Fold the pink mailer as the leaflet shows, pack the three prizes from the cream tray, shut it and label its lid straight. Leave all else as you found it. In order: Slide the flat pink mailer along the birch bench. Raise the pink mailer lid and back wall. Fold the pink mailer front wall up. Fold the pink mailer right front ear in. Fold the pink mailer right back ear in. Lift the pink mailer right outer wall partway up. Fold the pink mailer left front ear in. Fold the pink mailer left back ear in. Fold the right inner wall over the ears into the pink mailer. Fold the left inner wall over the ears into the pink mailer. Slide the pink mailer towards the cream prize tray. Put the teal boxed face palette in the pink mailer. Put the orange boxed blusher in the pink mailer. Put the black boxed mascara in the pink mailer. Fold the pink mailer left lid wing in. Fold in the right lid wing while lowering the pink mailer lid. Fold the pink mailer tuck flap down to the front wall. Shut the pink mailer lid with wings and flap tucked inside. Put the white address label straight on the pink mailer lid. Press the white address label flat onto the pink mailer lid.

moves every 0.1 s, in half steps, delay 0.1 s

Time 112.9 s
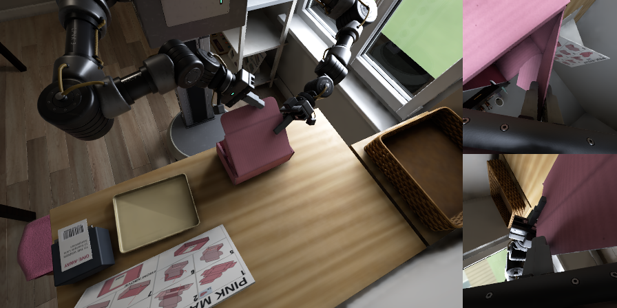C564 R532630361582557494443582504000e428589320 L543647347429525433527423442008e618609448

R502568527
R509566505e485568518
R510564483e475560519 L499494494
R508558471
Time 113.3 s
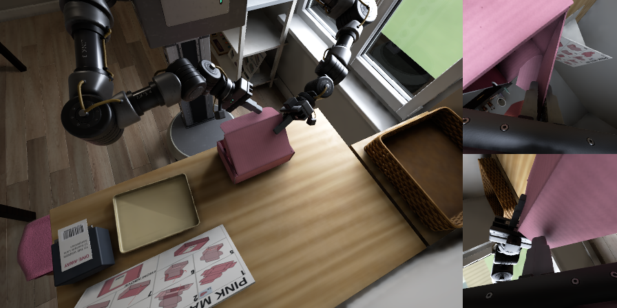C564 R533642364582556493444583504000e428603323 L544648348429526434526423442008e618609448

R503552468
R499534476
hold
R501502492
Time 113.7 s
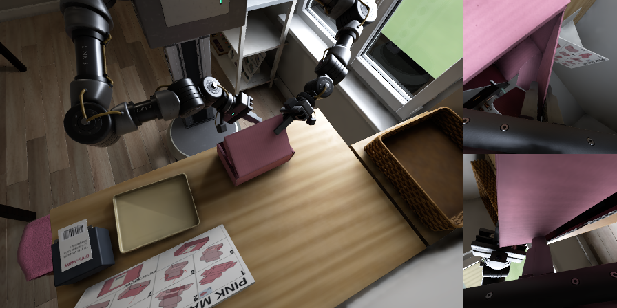C564 R533651359582557495443582504000e422612326 L543647346431525433528423442008e618609448

R501500494
hold
L497500504498502502500
R495508491 L495506505490502499500
